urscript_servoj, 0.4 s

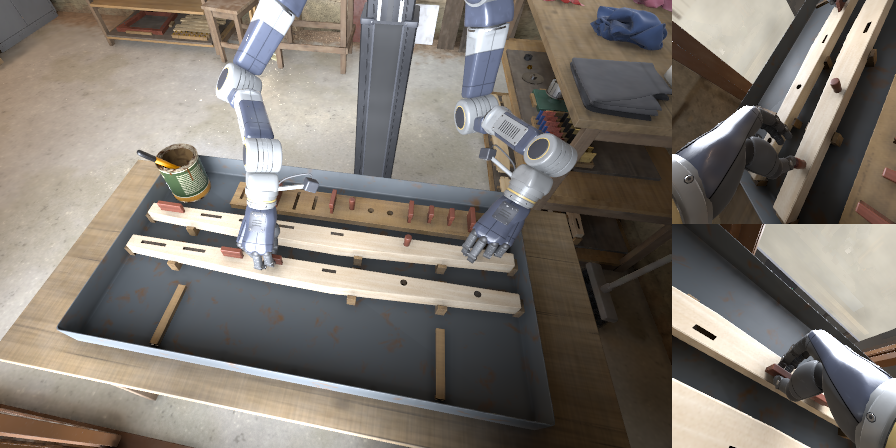R joints 36 45 -69 73 24 -62 32, 601 -181 78, -4 1 -100, 100 0 -4, 8, tips 15 34 124, 18 57 125, 2 57 125, -10 43 56, -22 42 51. L joints 34 20 -15 88 36 -81 -51, 511 267 99, 5 -1 -100, -82 57 -5, 24, tips 14 -28 125, 24 -67 126, 6 -67 126, -10 -40 66, -21 -39 59. Torso joints 579. Base. Camera 966 38 744, -58 -11 -80, -18 98 -1
servoj([0.6256, 0.7827, -1.1996, 1.2793, 0.4194, -1.0777, 0.5509]) # right
rq_move(233) # right
set_thumb([0.015, 0.034, 0.124]) # right
set_index([0.018, 0.057, 0.125]) # right
set_middle([0.002, 0.057, 0.125]) # right
set_ring([-0.010, 0.043, 0.056]) # right
set_little([-0.022, 0.042, 0.051]) # right
servoj([0.5885, 0.3566, -0.2606, 1.5286, 0.6259, -1.4182, -0.8895]) # left
rq_move(190) # left
set_thumb([0.014, -0.028, 0.125]) # left
set_index([0.024, -0.067, 0.126]) # left
set_middle([0.006, -0.067, 0.126]) # left
set_ring([-0.010, -0.040, 0.066]) # left
set_little([-0.021, -0.039, 0.059]) # left
set_torso([0.579])
set_base([0.000, 0.000, 0.0000])

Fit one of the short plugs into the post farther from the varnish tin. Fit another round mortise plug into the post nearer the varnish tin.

servoj([0.6548, 0.8059, -1.2190, 1.4076, 0.4861, -1.1624, 0.4884]) # right
rq_move(198) # right
set_thumb([0.015, 0.028, 0.124]) # right
set_index([0.019, 0.065, 0.125]) # right
set_middle([0.003, 0.065, 0.125]) # right
set_ring([-0.010, 0.041, 0.058]) # right
set_little([-0.022, 0.040, 0.053]) # right
servoj([0.6128, 0.3394, -0.2471, 1.5904, 0.6349, -1.4751, -0.8931]) # left
rq_move(159) # left
set_thumb([0.014, -0.018, 0.126]) # left
set_middle([0.006, -0.067, 0.125]) # left
set_little([-0.022, -0.039, 0.059]) # left
set_base([0.000, 0.000, 0.0003])
